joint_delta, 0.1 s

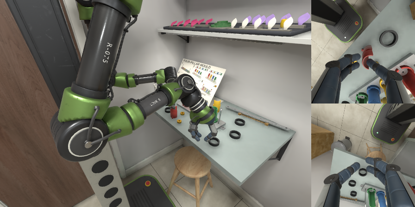R joints -8 -39 133 -41 -77 -104, 271 -270 1037, 10 -3 -99, -46 89 -7, 13, tips 0 -16 146, 12 14 147, -12 14 147. L joints -30 -9 101 -33 -80 -109, 401 92 956, -7 -5 -100, 78 62 -9, 14, tips 0 16 146, 12 -15 147, -12 -15 147. Torso joints 842. Base. Camera -102 -568 1484, 42 74 -52, 84 -53 -8

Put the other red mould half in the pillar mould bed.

R500500500500500500499t500500500i500500500m500500500 L499500488498511508501t500500500i500500500m500500500 B500500500
